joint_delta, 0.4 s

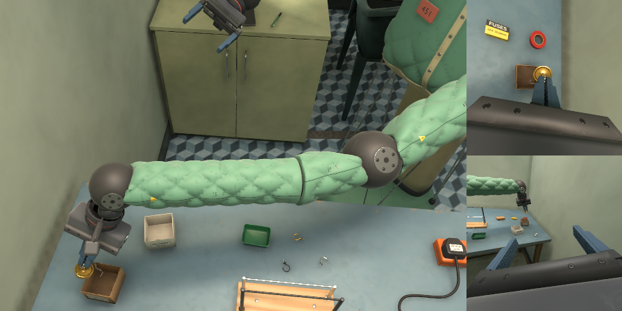R joints 23 79 -30 136 2 -28 -129, 693 -328 286, 92 40 -7, 39 -82 42, 110. L joints 77 2 -52 33 36 -69 -111, 1188 52 151, 53 4 -85, 59 -74 33, 3. Torso joints 641. Camera 1095 476 904, -32 -52 -79, -85 52 0

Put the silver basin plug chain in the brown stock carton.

R500500500500500500500500 L471495496491486534507497
